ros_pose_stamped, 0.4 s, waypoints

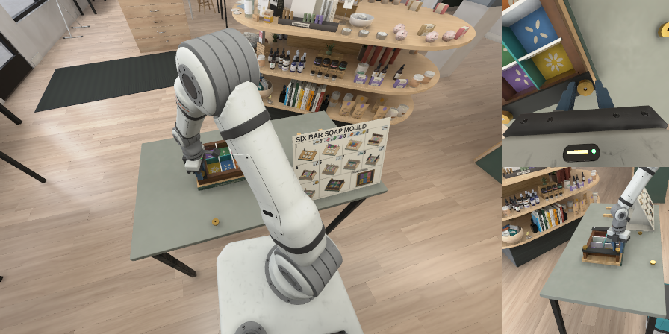R 477 261 915, 0 0 -100, -97 23 0, 34. Base. Camera -4 137 1563, 59 -11 -80, -18 -98 0
pose: {position: {x: 0.4771, y: 0.2610, z: 0.9146}, orientation: {x: -0.620, y: 0.784, z: -0.001, w: 0.001}}
gripper: {position: 0.0337}
base: {forward: 0.0000, left: 0.0000, turn_left: 0.000}

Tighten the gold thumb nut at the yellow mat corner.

pose: {position: {x: 0.4771, y: 0.2610, z: 0.9143}, orientation: {x: -0.920, y: 0.391, z: 0.000, w: 0.002}}
gripper: {position: 0.0420}
base: {forward: -0.0001, left: 0.0000, turn_left: 0.000}
